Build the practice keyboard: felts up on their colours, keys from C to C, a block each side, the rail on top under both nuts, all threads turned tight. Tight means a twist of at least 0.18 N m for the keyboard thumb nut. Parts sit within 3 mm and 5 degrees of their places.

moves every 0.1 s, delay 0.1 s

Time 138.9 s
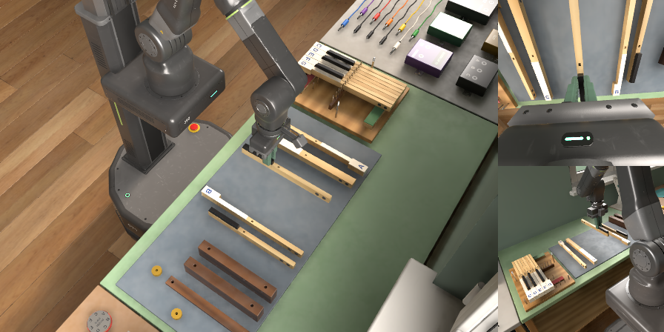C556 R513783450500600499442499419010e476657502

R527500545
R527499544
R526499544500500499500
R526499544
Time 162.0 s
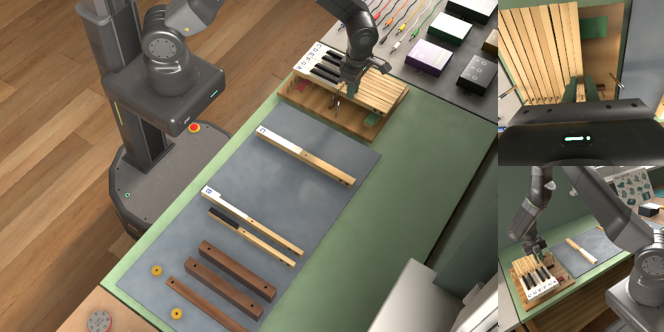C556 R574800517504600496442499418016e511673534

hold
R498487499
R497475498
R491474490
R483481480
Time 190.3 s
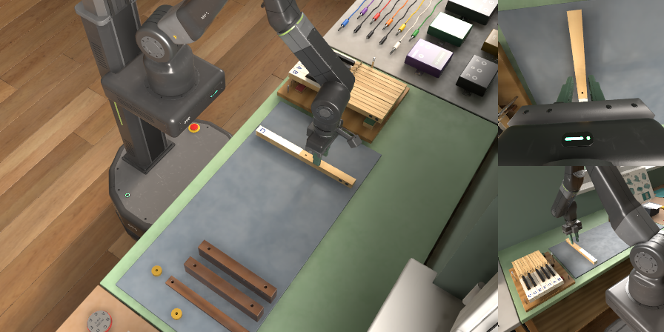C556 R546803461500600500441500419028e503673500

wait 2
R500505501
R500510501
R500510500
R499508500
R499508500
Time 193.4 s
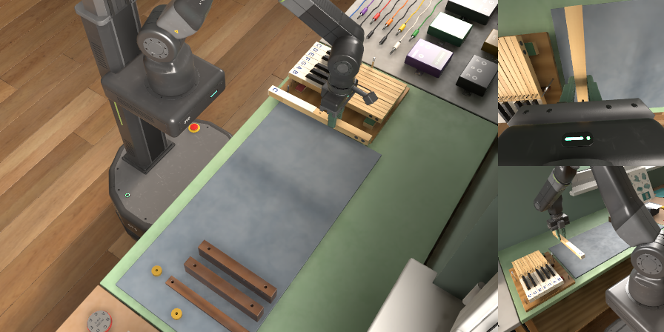C556 R558786484502600498442499419021e497664517

R520499543500500498500
R519499541
R515502534500500499500
R511506526
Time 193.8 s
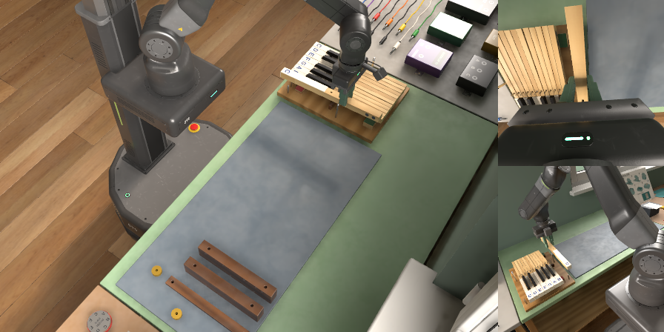C556 R567786502504600497442500419021e500665526

R506510516
R503512508
R501508504
hold
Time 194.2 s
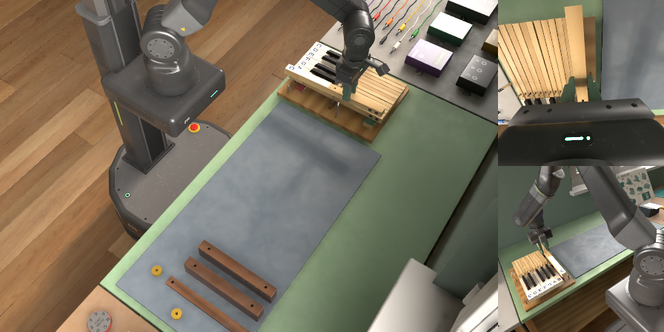C556 R569791507504600497442500419021e504667528

hold
hold
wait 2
R498499499
hold
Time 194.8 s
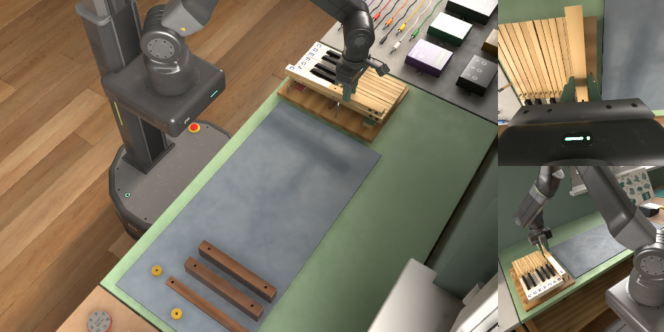C556 R569791507504600497442500419021e504667528

R498498499
hold
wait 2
R499500500
hold
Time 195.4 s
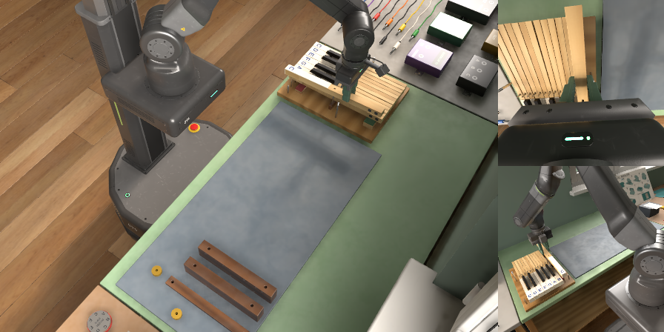C556 R569791506504600497442500419021e503667528

R498501500
R498503500
R499504500
R499504500
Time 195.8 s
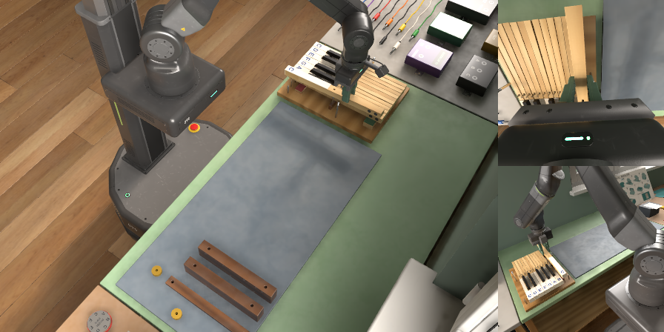C556 R569792506504600497442500419021e504668528

R498504500
R498504500
R499504500
R499504500
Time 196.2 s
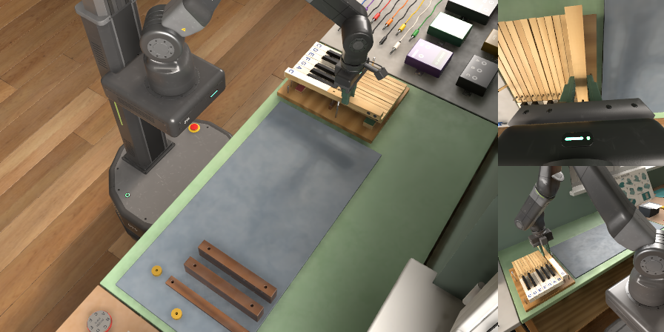C556 R568794506504600497442500419021e505669528

R499503500
R499503500
R499504500
R498504500
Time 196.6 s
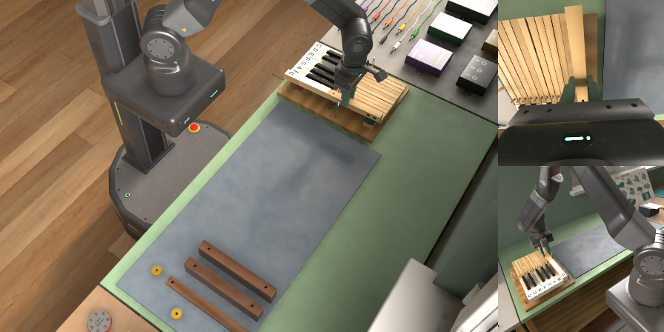C556 R569797506504600497442500419021e507670528

R498504500
R499503500
R499503500
R499504500
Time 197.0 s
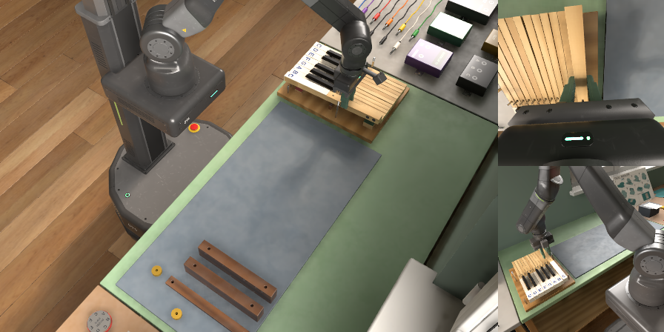C556 R568799506504600497442500419021e508671528

R499503500
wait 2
R499499500500500500510
R499499500500500500505
hold
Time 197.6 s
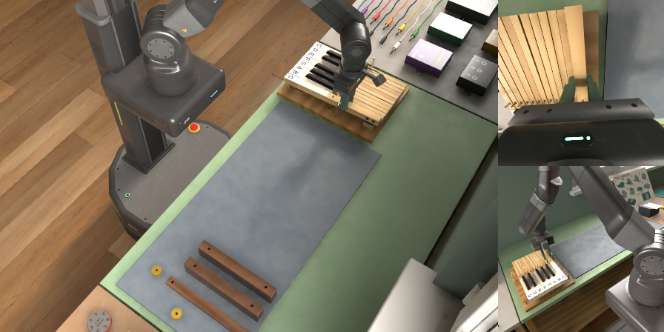C556 R569800506504600497442500419021e509671528

hold
hold
hold
R498487499
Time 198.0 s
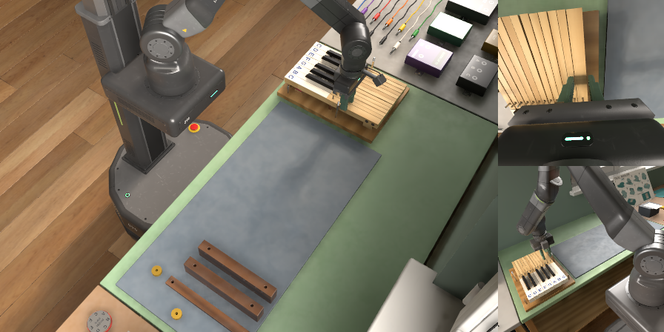C556 R569800507504600497442500419026e509671528

R497475497
R493474490
R487481481
R480489469
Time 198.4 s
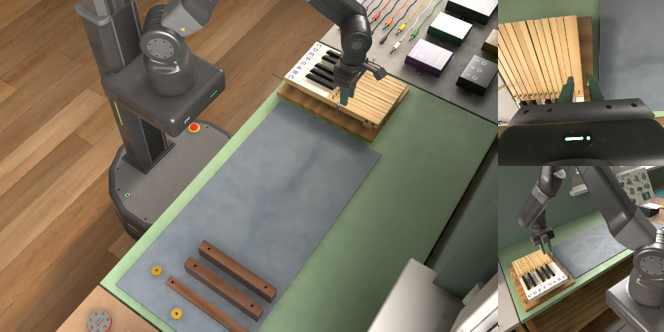C556 R566791502504600497442500419026e502666526

R475496460500500500507
R472499457
R471499457500500501500
R471499456
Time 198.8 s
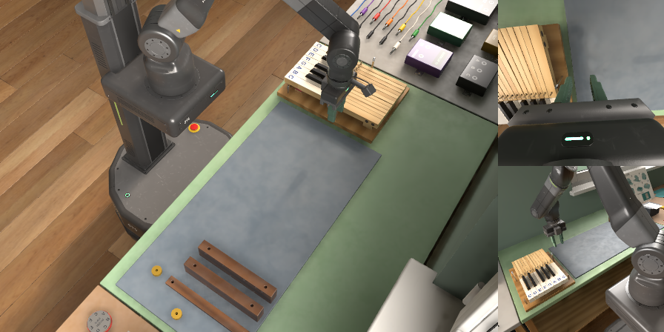C556 R554790483504600498442500419033e497664516

R472500456
R471499456500500501500
R471499456
R472499456
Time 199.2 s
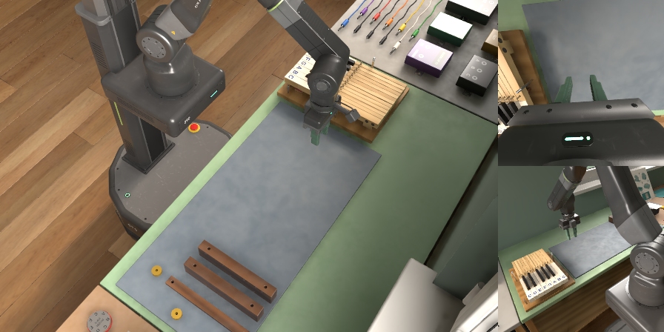C556 R543790466503600498442500419033e493663509

R472500457
R472500457500500501500
R472499456
R472499456
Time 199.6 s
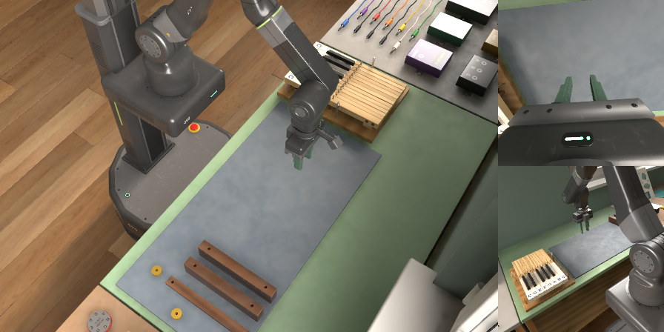C556 R529790444502600499442500419033e488665495

R472499457
R472499457500501501500
R472500456
R472500456500500501500
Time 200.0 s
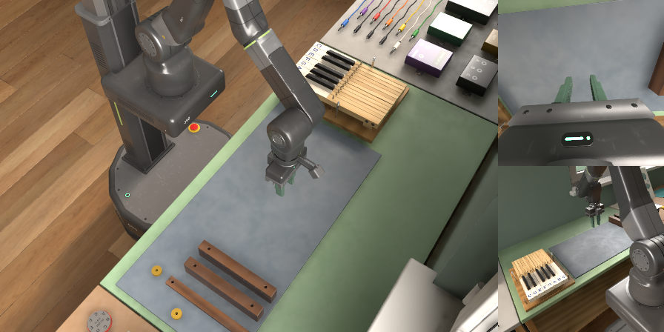C556 R518790426501600499441500419033e484667487

R472499457
R472499457
R472499457500500501500
R473499457
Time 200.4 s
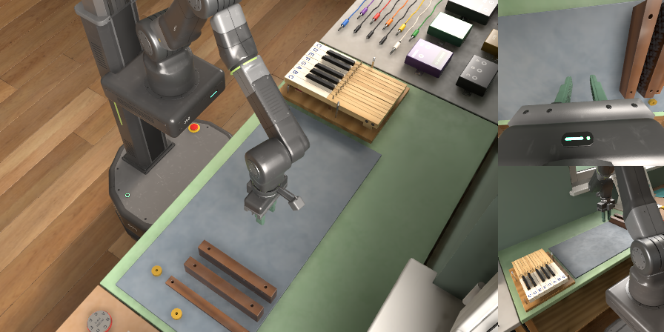C556 R504790404501600500442500419033e478673472

R473500458
R474500461
R477500465
R483505473
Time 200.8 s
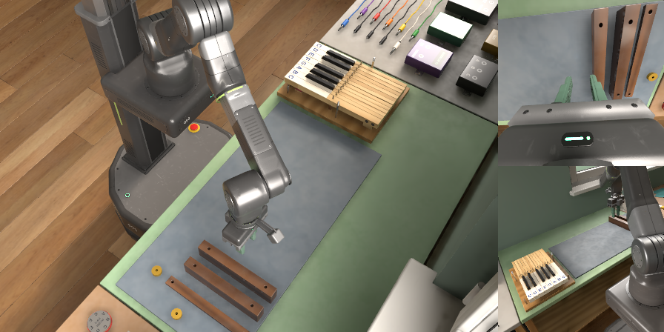C556 R493790386500600500442500419033e474680461

R488511481
R493515489
R497516496
R499510500
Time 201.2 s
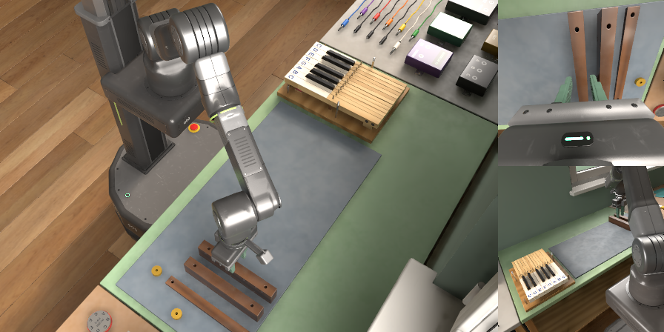C556 R490796380500600500442500419033e473685456

hold
hold
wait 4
R501499502
hold
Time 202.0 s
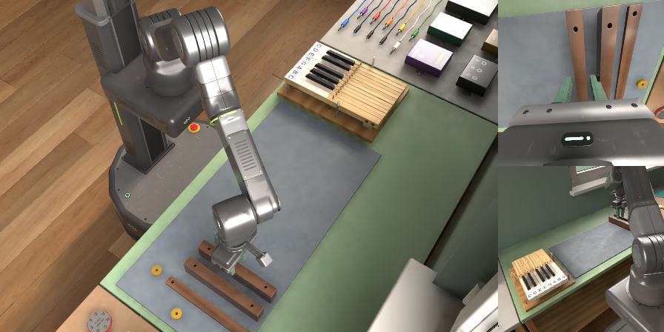C556 R489797380500600500442500419033e473686455

hold
hold
R499504501
R499509502
R500510502
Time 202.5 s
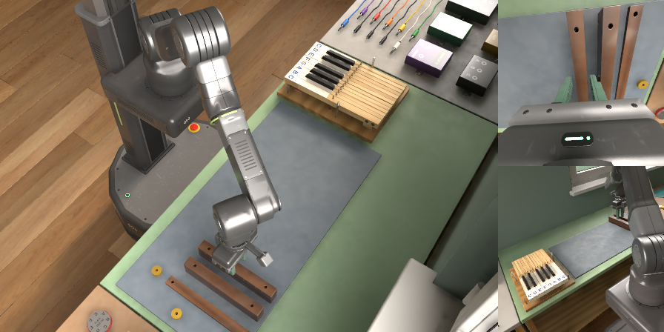C556 R490799380500600500442500419033e474687454

R500508501
R500507501
R500507501
hold
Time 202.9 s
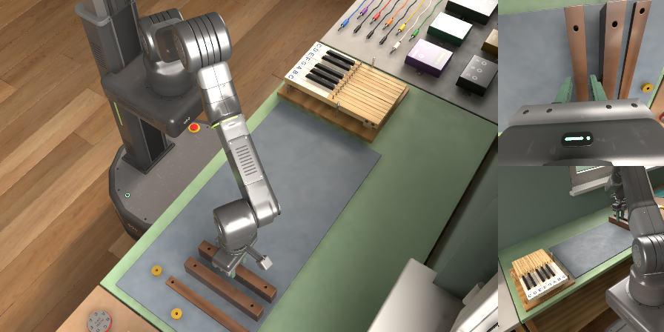C556 R490803380500600500442500419033e474689453

hold
R500499501500500500466
hold
hold
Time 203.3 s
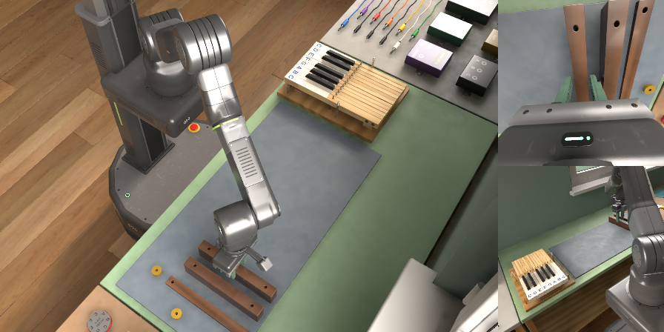C556 R490804380500600500442500419033e475689453

hold
hold
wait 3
R499486501
R499473501
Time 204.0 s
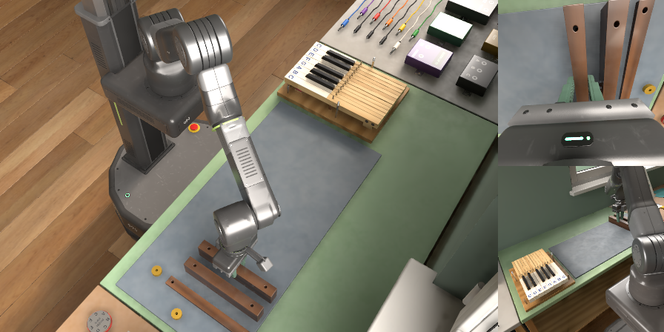C556 R490803380500600500442500419025e474688454

R500464501
R501463502
R503463507
R506467514
